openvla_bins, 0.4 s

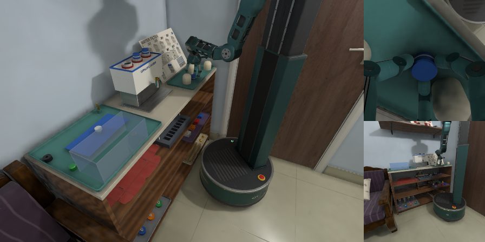R 83 -320 1321, 2 79 61, -27 59 -76, 34, tips 0 -26 153, 21 12 153, -23 13 153. Base. Camera 1362, -2 -79 -61

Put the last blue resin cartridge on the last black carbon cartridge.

127 116 118 128 128 128 31 128 133 127 124 125 126 133 125 126 128 128 128
